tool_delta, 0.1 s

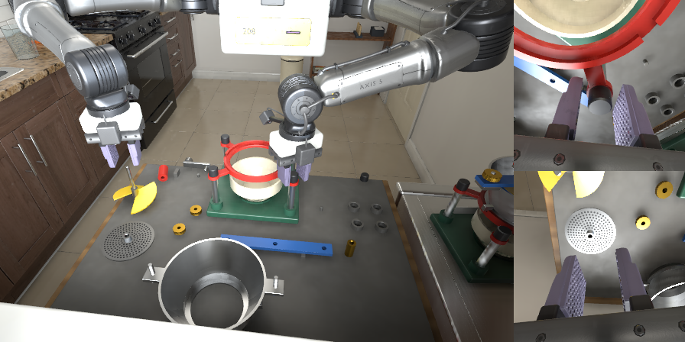R -264 350 505, 0 100 0, 99 0 15, 34. L 77 408 520, 0 100 0, 92 0 39, 34. Base. Camera 549, 0 61 79, 100 0 0

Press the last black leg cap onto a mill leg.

L500500497 B500500500
